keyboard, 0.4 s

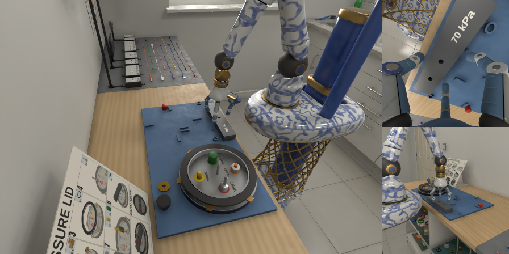R 133 578 779, -1 100 -1, -97 -1 -26, 91, tips 0 -54 147, 46 27 146, -46 27 147. Base. Camera 639, 2 64 76, 100 -3 0

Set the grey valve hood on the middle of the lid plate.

> d2 f15 s3
